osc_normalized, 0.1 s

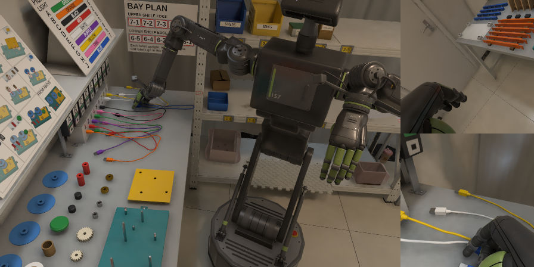R 25 -751 14, 26 -51 -82, -90 -44 -1, 17, tips 15 24 124, 15 68 125, 7 43 74, -10 40 66, -21 39 59. L 460 177 373, 0 0 -100, -100 0 0, 96, tips 15 12 123, 21 -106 124, 4 -106 125, -13 -107 122, -28 -104 102. Base. Camera 1153 124 889, -73 -32 -60, -44 90 6

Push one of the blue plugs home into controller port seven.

[-0.010, 0.026, 0.000, 0.000, 0.000, 0.000, 0.64, 0.000, 0.000, 0.000, 0.000, 0.000, 0.000, 0.000, 0.000, 0.000, 0.000, 0.000, 0.000, 0.000, 0.000, 0.000, 0.000, 0.000, 0.000, 0.000, 0.000, 0.000, -1.00, 0.000, 0.000, 0.000, 0.000, 0.000, 0.000, 0.000, 0.000, 0.000, 0.000, 0.000, 0.000, 0.000, 0.000, 0.000, 0.000, 0.000, 0.000]
